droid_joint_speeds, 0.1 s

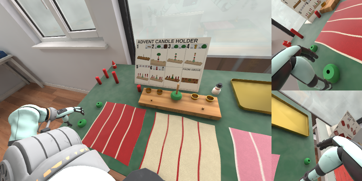R joints 52 36 16 95 66 -130 58, 610 -400 161, 0 0 -100, 97 -26 0, 81, tips 13 -10 103, 18 89 104, 3 90 105. L joints -33 16 77 127 115 -107 -1, 117 540 59, 0 0 -100, -99 -11 0, 66, tips 13 0 105, 18 -79 105, 3 -79 105. Torso joints 158. Base. Head 42 36. Camera 181 59 511, 44 54 -72, 65 -74 -16

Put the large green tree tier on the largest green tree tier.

[0.00, 0.00, 0.00, 0.00, 0.00, 0.00, 0.00, 0.00, 0.000, 0.000, 0.000, 0.000, 0.000, 0.000, 0.000, 0.000, 0.000, 0.04, -0.05, -0.03, -0.01, -0.06, 0.01, -0.05, 0.18, 0.000, 0.000, 0.000, 0.000, 0.000, 0.000, 0.000, 0.000, 0.000, 0.000, 0.000, 0.000, 0.00, 0.00, 0.00]
